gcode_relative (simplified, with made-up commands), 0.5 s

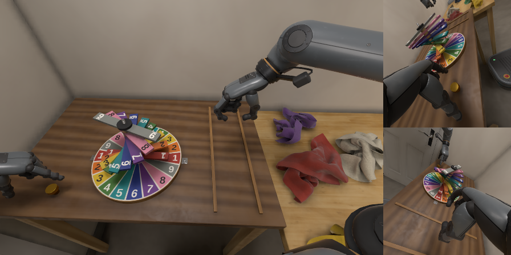R 442 -214 191, -14 2 -99, 36 93 -3, 24, tips 17 19 107, 26 74 109, 6 44 75, -13 41 66. L 434 364 71, 0 1 -100, -32 95 1, 70, tips 17 12 122, 29 -105 124, 6 -43 75, -13 -40 67. Base. Camera 128 -18 524, 67 -15 -72, -22 -98 0

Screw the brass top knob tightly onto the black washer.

T1 G91 G1 X0.0 Y0.0 Z0.0 A0.0 B0.0 C0.0 S24.0
T2 G91 G1 X1.3 Y-2.3 Z-2.6 A0.0 B0.0 C-0.5 S50.3
T2 M100 (thumb) 0.3 -14.8 1.3
T2 M100 (index) -1.7 15.4 1.0
